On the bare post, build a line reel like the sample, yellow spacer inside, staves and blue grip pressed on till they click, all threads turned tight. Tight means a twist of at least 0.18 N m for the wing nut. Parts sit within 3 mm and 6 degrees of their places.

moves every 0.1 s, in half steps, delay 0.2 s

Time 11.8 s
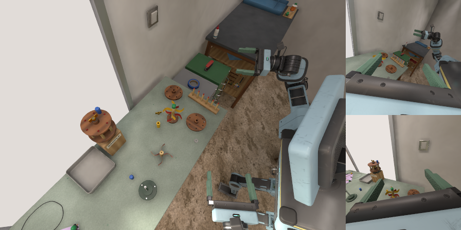C559 R579619398404514524521481596110e685662408 L549629274507512599599490494110e549671160

hold
R501492499 L501492499
R504476499e497484500 L503476500501500501500e498490510
R506456500501500501500e497470500 L504458499e499478514
R504444502e501454499 L504448499e499466514
R501452501500500500500e504452499 L501452499e499466514
R500460500e504456499 L500458500e502468511
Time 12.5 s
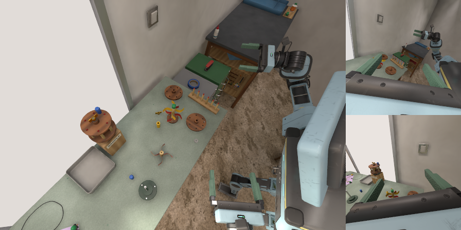C559 R580611398404513524521480596110e684655408 L550620274507511599599491494110e549667163

R497470500e503466497 L496470501e508472506
R494490503499500499500e497484497 L494488503499500499500e515484502
R494504503e494500500 L494502503e510498502
Re494504500
hold
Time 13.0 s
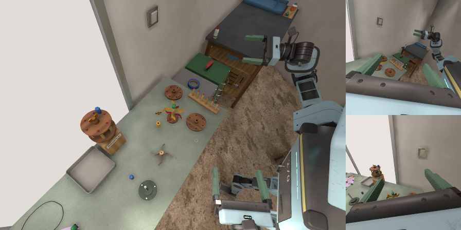C559 R579604398404513524521480596110e685648407 L549614274508512599599491494110e551661164

hold
hold
B501502500
B504506500
B509512501
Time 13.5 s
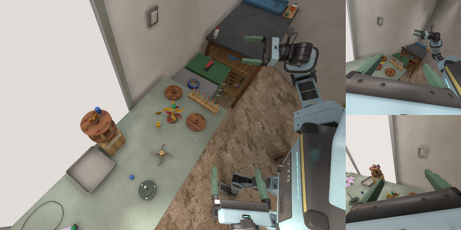C559 R579605398404514524521481596110e684649407 L549614274508512599599491494110e551661165

B514517502
B518523502
B521527502
B523531502
B525533503
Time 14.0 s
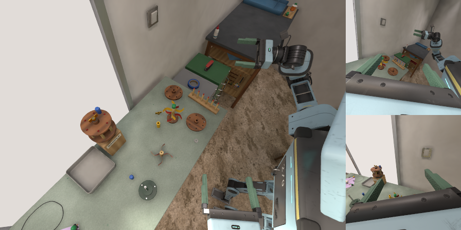C559 R567605391404514523520481596110e672649401 L538614267507512599599491494110e540661157

B526535503
B527536503
B527536503
R500500500 B525534503
B523531503
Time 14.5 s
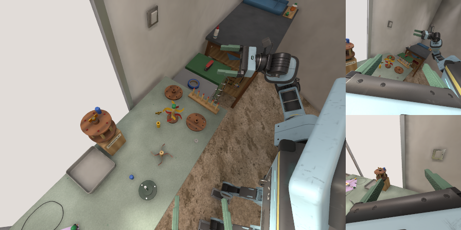C559 R548605378403514522519481596110e655649391 L520614254506512599599491495110e525661146

B521528502
B519524502
B515519501
B510514501
B506508501
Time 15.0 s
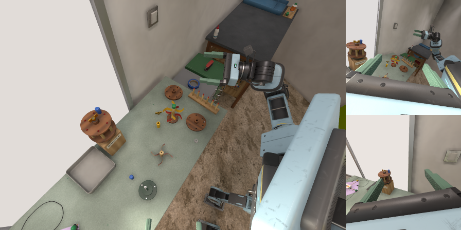C559 R529605366403514521519480596110e634649379 L502614242505512599599490496110e507661133

hold
hold
hold
R500500500
R496502495500498500500
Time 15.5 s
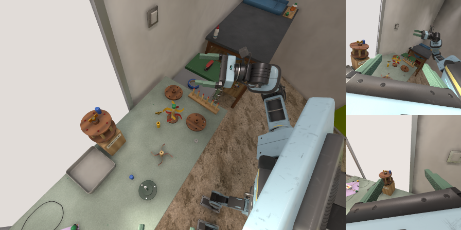C559 R527605365403514521518481596110e632649377 L501614241505512599599491496110e505661131

R492504494500492500500
R489508494500488497500
R485510492500484497500
R482510489500482500500
R478510487498478501500
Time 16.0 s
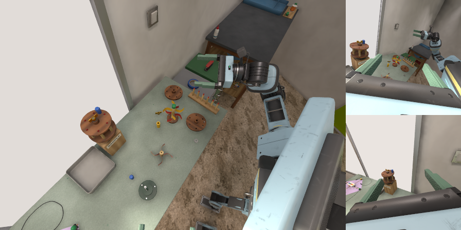C559 R526606364402515515512480597110e632650377 L501614241505512599599491496110e505661131

R477506486498474504500
R477504486498472507500
R477500488496472511500
R476496494493474517500
R476490503491476521500e486524499
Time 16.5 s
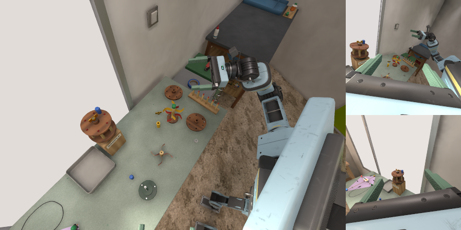C559 R519608360401510489487482598110e630654377 L501614240505512599599491496110e505661131

R476486513490480525500e490518498
R478482527488486529500e490520498
R476482542485492532500e487524498
R476486561482500534500e486528496
R478490578481510533500e483526496
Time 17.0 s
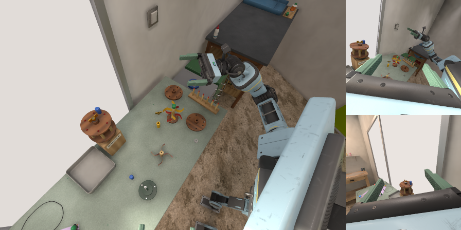C559 R512604365405484473475488596110e626659377 L501614240505512599599490496110e505661131

R476504595478520530500e485526495
R475516612477528525500e485524495
R476536624476536518500e485524495
R477558632474542510500e485524495
R481580636474548501500e485522495
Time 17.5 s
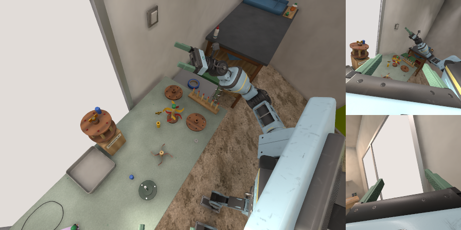C559 R506607391410457498496504600110e621666375 L500614240505512599599491496110e505661131

R484600634475550493500e485520495
R487622625474548483500e483520493
R495640616474546473500e485520492
R502652599475542466500e486518493
R506662583476536460500e486518493
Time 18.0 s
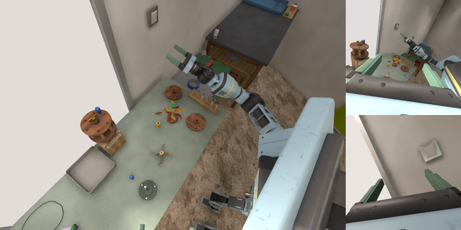C559 R501632423415468542536523590110e617672374 L501614240505512599599491496110e505661131

R511660565475532456500e483516493
R515658548476526454500e485514495
R519654531476520454500e486514493
R523646517478516456500e486514493
R524626506479510460500e489510494
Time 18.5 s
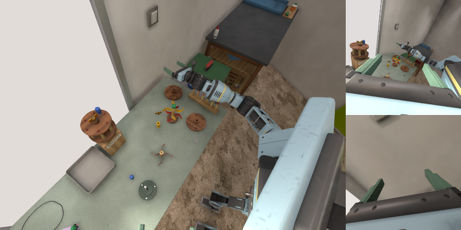C559 R504680442429516569571518568110e613678371 L500614240505512599599490496110e505661131

R524618497480506462500e490510495
R523598493481502466500e492508497
R519584489484500472500e492506497
R516564488487500476500e492504497
R513548491490500482500e495504497
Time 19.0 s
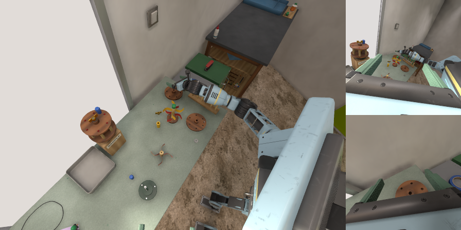C559 R510709441444549566578504563110e610680370 L500614240505512599599491496110e505661131

R510532494494500490500
R505516496498500494500
hold
hold
hold
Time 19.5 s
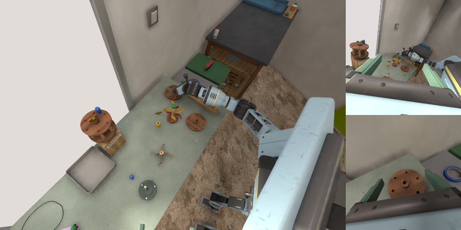C559 R512717440449557564578500563110e609681370 L500614240505512599599491496110e505661131

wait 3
R494522502500500500460
R490544504500500500460
R487558503498500501460
R488556505498500501460
R493548504500500500500
R498536501
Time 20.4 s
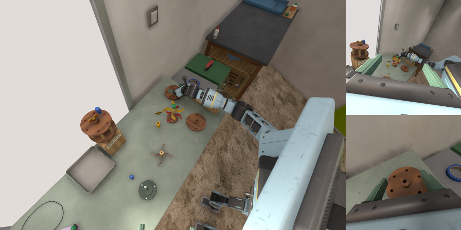C559 R510725440448557564578500563081e605684368 L500614240505512599599491496110e505661131

R500520500
R500508500
hold
R500500500500500500460
R500500500500500500460
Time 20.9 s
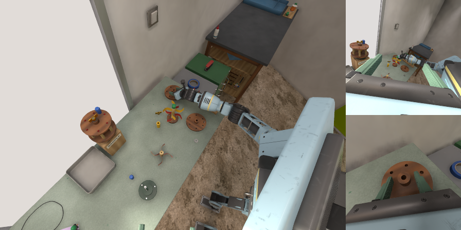C559 R509733441448557564578500563056e602687365 L501614240505512599599491496110e505661131

R500500500500500500460
R500500500500500500466
hold
hold
hold
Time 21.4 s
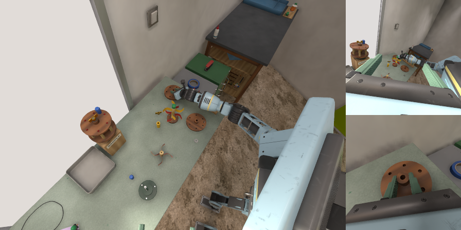C559 R509733441448557564578501563029e602687365 L501614240505512599599491496110e505661131

hold
R498476494
R494450487
R486424475500496500500
R479412460500492500500
R475404453500486500500e517474517
R472402450500482500500
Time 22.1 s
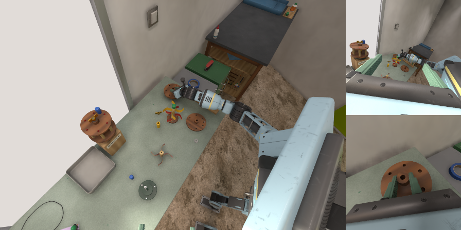C559 R508723438448558563577500564029e605684368 L500614241505512599599491496110e505661131

R471404448500478500500
R471406443500476500500
R469416434500474500500
R466424424498472501500
R462438414500470500500
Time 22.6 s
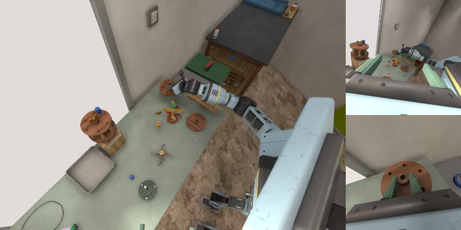C559 R500695422437557552563500577029e608674373 L500614241505512599599491496110e505661131

R461452404500470500500
R462470395500470500500
R464482391500470500500
R468492390500470500500e482514492
R471496387498468501500
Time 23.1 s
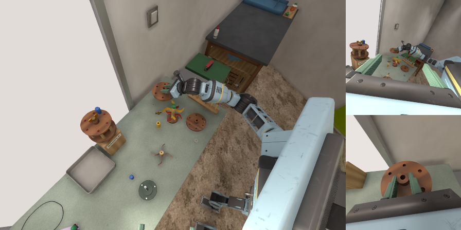C559 R491682399426557535542500591029e606672374 L500614241505512599599491496110e505661131

R474500385498468501500
R478500386500470500500
R481502387500472500500
R485504386500472500500
R490508384499474498500
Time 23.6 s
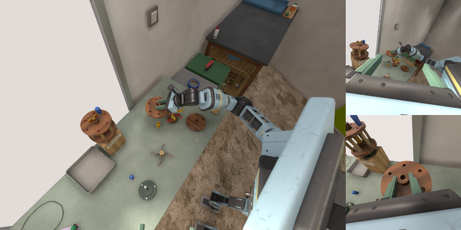C559 R483681366419557510513500599029e600676371 L500614241505512599599491496110e505661131

R494508386500476500500e471524482
R496514389500478500500e472530477
R499518389500482500500
R502520392500488500500
R506524397
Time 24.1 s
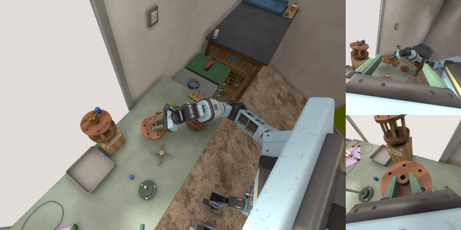C559 R481683338418557493492500600029e593681367 L500614240505512599599491496110e505661131

R507520423498498501500
R505514448
R502506475
hold
hold
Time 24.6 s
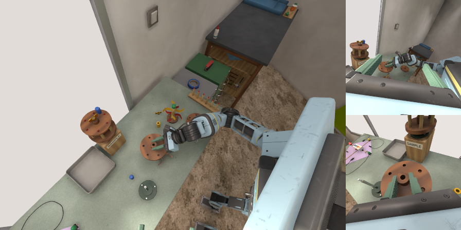C559 R483688314419557488486500599029e587688360 L500614240505512599599491496110e505661131

hold
R496498477
R491498447500504500500
R487500421500506500500e444528448
R484498408500506500500e436530436
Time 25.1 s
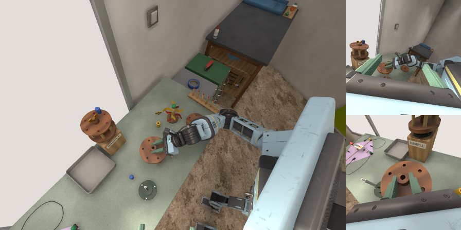C559 R482688310419557489486500599029e585688359 L501614241505512599599491496110e505661131

R484498402500506500500e434522430
R483496401500506500500e434516427
R483498401500506500500e439512423
R484500405498506501500e444508424
R487504421e461506436
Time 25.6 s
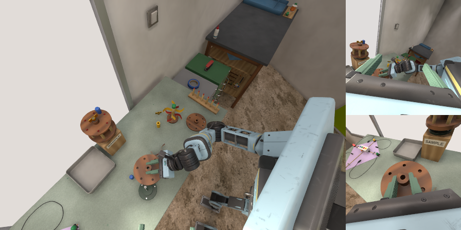C559 R478688285418558493492501600029e568695342 L500614241505512599599491496110e505661131

R491512441500502500500
R497508469
hold
hold
hold
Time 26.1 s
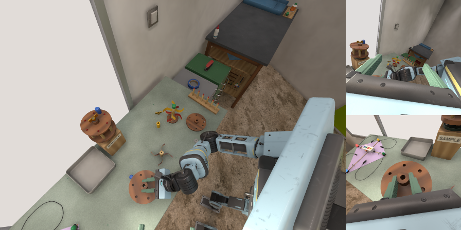C559 R475690269418557495495501600029e559696327 L500614240505512599599491496110e505661131

R500508500
R500518500500502500500
R500524500
R500522500
R500520500
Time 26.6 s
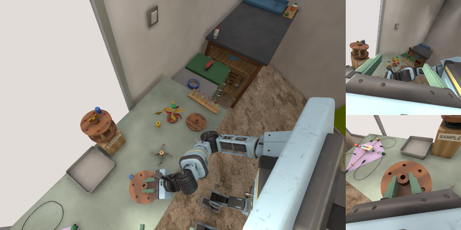C559 R475693269418557496496501600029e560698327 L500614240505512599599491496110e505661131

R500518500
hold
hold
R500500500
hold
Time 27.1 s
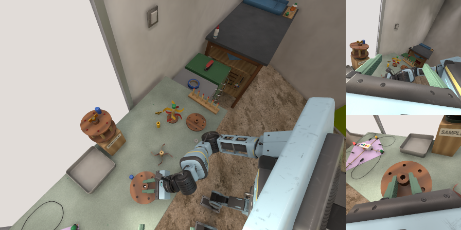C559 R475696269418557496496501600029e562699328 L500614240505512599599491496110e505661131

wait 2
R500518500
R500540500
R501562502
R501570502
R500576500e534528497
R500570500
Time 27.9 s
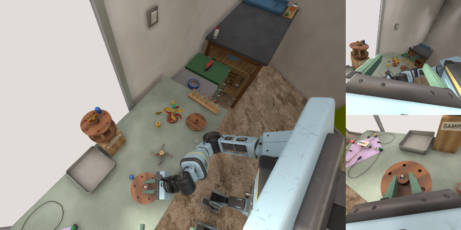C559 R475706269418557496496501600029e567703328 L501614240505512599599491496110e505661131

R500558500
R501540502
R501528502
R500520500
R500512500
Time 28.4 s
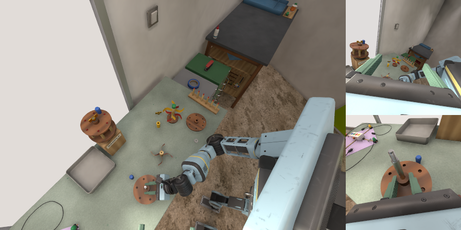C559 R475722269418557496496501600029e572707327 L500614240505512599599491496110e505661131

hold
hold
R503504500500500500519
hold
R500502500
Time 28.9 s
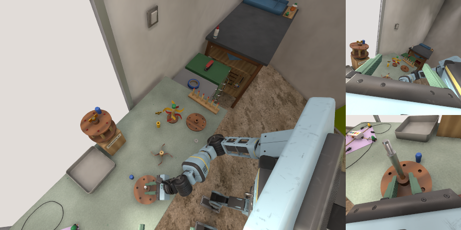C559 R475723269418557496496502600029e572707327 L501614240505512599599491496110e505661131

hold
R508492501
R527480500
R536472514
R533468538502502499500
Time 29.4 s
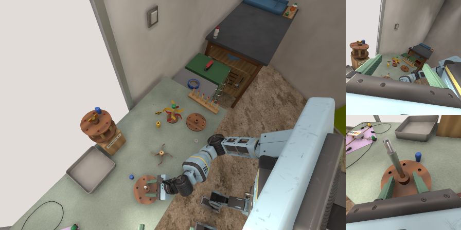C559 R478722269418557496496501600048e574708328 L500614240505512599599491496110e505661131

R522468565502508499500
R511474589500518500500
R504482602500526497497e522492534
R501486605500532497500e519494525
R501488602500534497500e516492521
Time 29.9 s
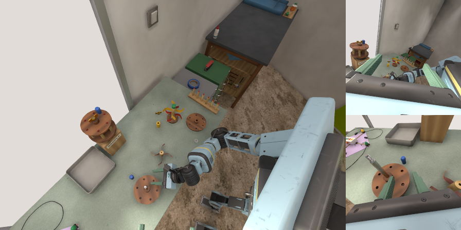C559 R483715285418557504505501600048e578705337 L500614240505512599599491496110e505661131

R503492601500534497500
R503498598500536497500
R503498595500536497500
R505498594500536497500
R506498593500536497500
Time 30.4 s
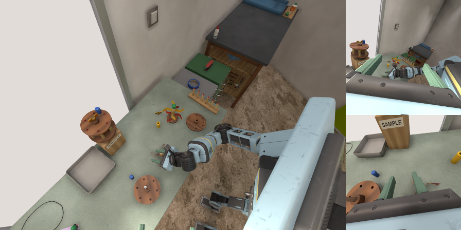C559 R484713315427561531539501592045e583703344 L500614240505512599599491496110e505661131

R506500595499536498500
R506500595497534497500
R506500598497534497500
R507500603499534498500e498492510
R506502601499528498500e503492513
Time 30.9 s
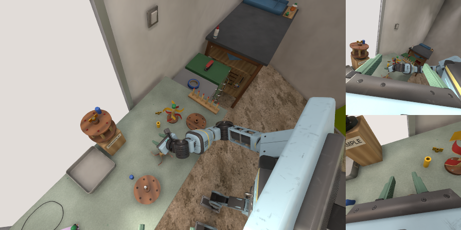C559 R485714341442563551567501575045e583700347 L501614240505512599599491496110e505661131

R506504598500520497500
R503500585502512499500
R501502560500504500500
R500500534
R501500513
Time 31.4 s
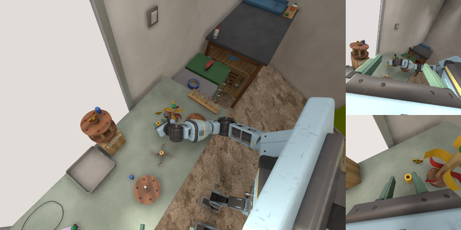C559 R486715364452564560578500563045e584697351 L501614241505512599599491496110e505661131

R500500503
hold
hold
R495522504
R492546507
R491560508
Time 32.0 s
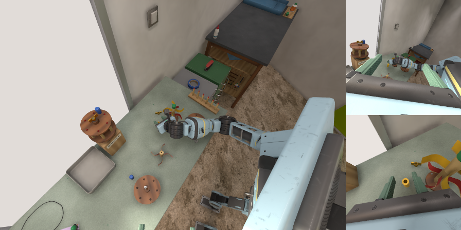C559 R486715367452564560578500563045e586696353 L501614240505512599599491496110e505661131

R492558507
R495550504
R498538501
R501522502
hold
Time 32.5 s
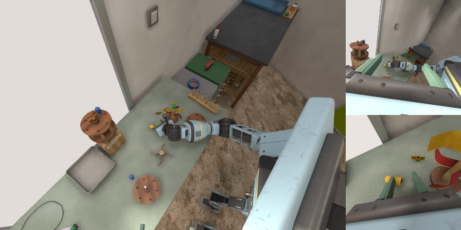C559 R484729369452564560578500563045e586699350 L500614240505512599599491496110e505661131

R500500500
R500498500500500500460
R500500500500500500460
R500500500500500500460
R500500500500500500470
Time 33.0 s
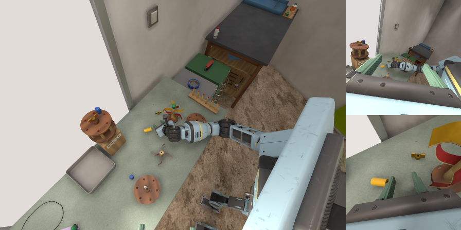C559 R484731369452564560578500563037e587700350 L501614240505512599599491496110e505661131

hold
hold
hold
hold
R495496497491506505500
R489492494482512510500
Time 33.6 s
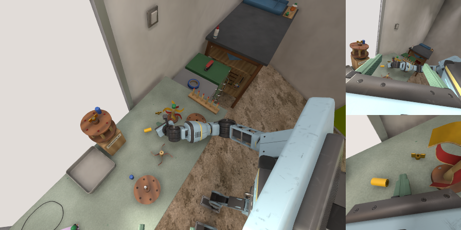C559 R484731369452564560578500563000e587700350 L500614240505512599599491496110e505661131

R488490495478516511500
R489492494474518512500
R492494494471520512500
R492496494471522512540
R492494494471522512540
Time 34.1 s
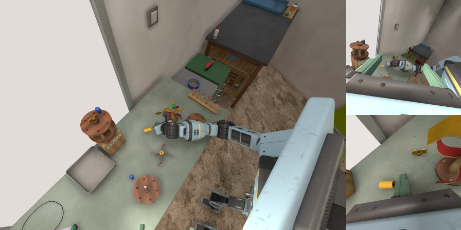C559 R481729367453571553584518550000e584700348 L500614240505512599599491496110e505661131

R491494492471522512538
R490496495472522511500
R492496494474524510500
R492494494474524510500
R492496494473524508500
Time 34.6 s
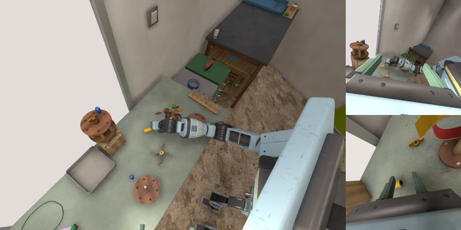C559 R479728366456580541590539521044e579701343 L501614240505512599599491496110e505661131

R492496494473524508500
R491496492473524508500e479502479
R492496494474524507500
R492496494473526505500
R492496494473526505500
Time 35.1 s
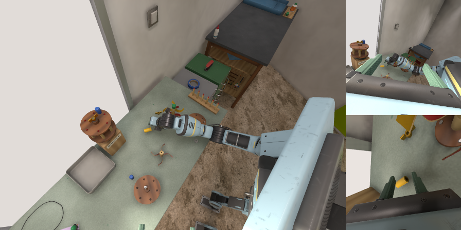C559 R477727364458586529588547489044e573701338 L500614240505512599599491496110e505661131

R492496494474526504500
R492496494476526503500
R493496492474526504500
R492496494473528502500
R492496494474528501500
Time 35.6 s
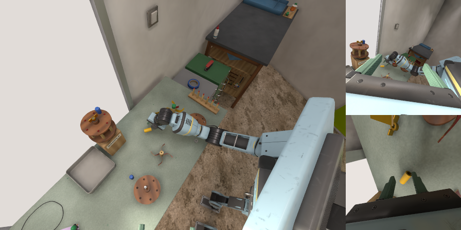C559 R475726362461590518581543460044e568700336 L500614240505512599599491496110e505661131

R492496494476528500500
R492498494476526500500
R492498494475526498500
R492498494475528498500
R492498494476528497500
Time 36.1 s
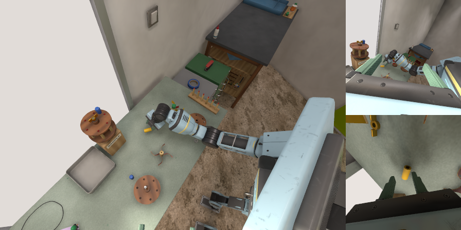C559 R472725360464593504565528429044e561696332 L501614240505512599599491496110e505661131

R492498494475528495500
R491498492475528495500
R492500494478528496500
R489504494480522496500
R486506493486516496500
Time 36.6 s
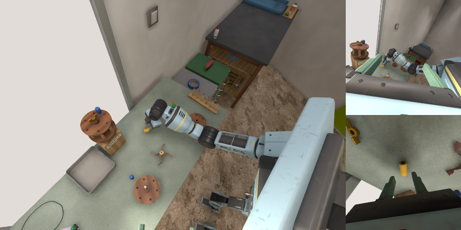C559 R470724359467594492546509412044e556691331 L500614240505512599599491496110e505661131

R490504495493510498500
hold
hold
hold
R498524504
R495546507
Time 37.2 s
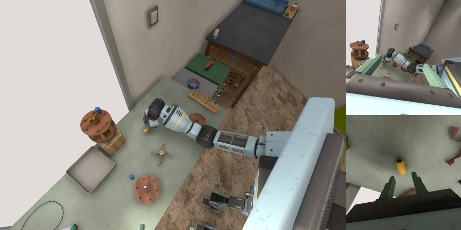C559 R468725357468594488537500407044e553688330 L501614240505512599599491496110e505661131

R497552505499498498500
R498542504
R500532503
R500524500
hold
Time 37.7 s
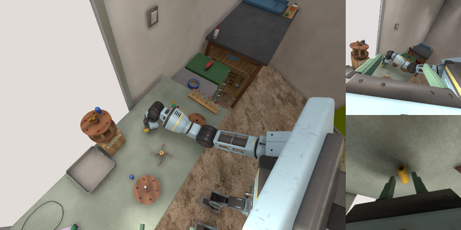C559 R467735358469594487538499407044e553687331 L500614241505512599599491496110e505661131

R500506500
hold
R500506500500500500460
R500506500500500500460
R500506500500500500464
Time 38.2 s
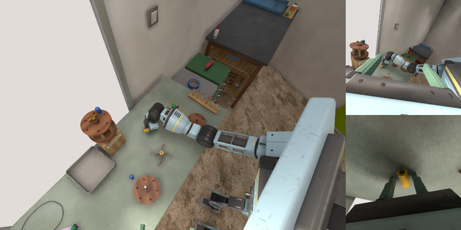C559 R467738359468594487538500407036e553688331 L501614240505512599599491496110e505661131

hold
hold
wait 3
R500486500
R500466500
R498450501
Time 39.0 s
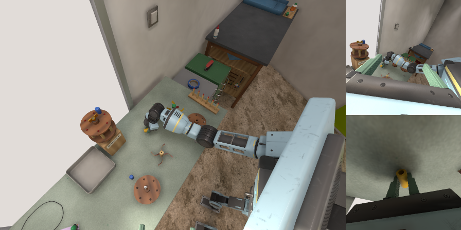C559 R468738358468594487538500407021e553688331 L501614240505512599599491496110e505661131

R499446498
R499446496501498502500
R501450492503494503500
R501466483505484506500
R500478476509474511500
